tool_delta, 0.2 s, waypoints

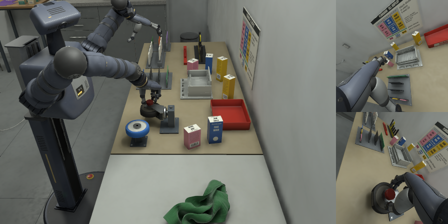R -106 687 1132, 0 100 0, 61 0 79, 44, tips 15 18 124, 24 76 125, 6 76 125, -10 40 66, -21 39 60. L -129 500 1405, 0 100 0, -91 0 -42, 96, tips 15 36 106, 21 -129 107, 4 -130 108, -13 -131 104, -31 -125 83. Base. Camera 801, -2 55 84, 100 3 0

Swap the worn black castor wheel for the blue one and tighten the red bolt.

R500500499500500527499t500500500i500500500m500500500r500500500l500500500 L499500500500500500500t500501500i500500500m500500500r500500500l500500501 B500500500
